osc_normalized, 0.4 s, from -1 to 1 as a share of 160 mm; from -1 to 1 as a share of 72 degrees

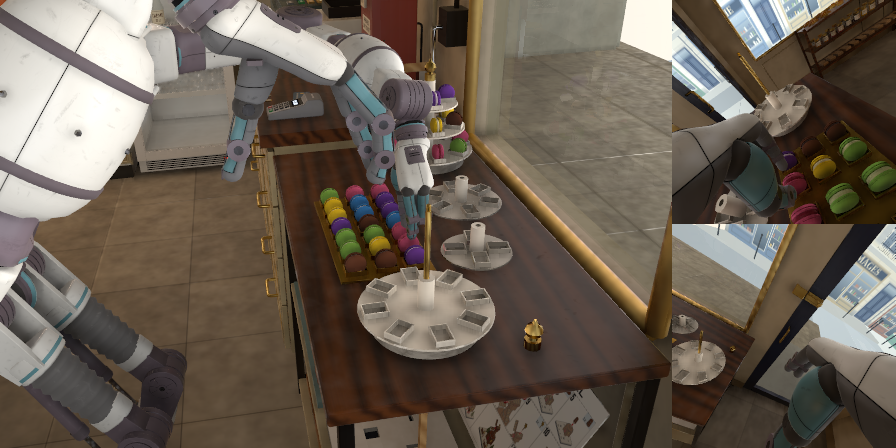R 503 -547 1302, -1 0 -100, 100 1 -1, 119, tips 21 -14 152, 30 130 154, 6 130 155. L 681 -4 929, 0 0 -100, -16 99 0, 13, tips 21 -34 153, 23 -81 155, 8 -54 92. Base. Camera 532 -1166 1563, 0 88 -47, 100 -2 -4

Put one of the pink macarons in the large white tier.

[0.000, 0.000, 0.000, 0.000, 0.000, 0.000, -1.00, 0.000, 0.000, 0.000, 0.000, 0.000, 0.000, 0.000, 0.000, 0.000, 0.000, 0.001, -0.120, 0.000, 0.000, 0.000, 0.76, 0.000, 0.000, 0.000, -0.004, -0.009, -0.002, 0.000, 0.000, 0.000, 0.000, 0.000, 0.000]
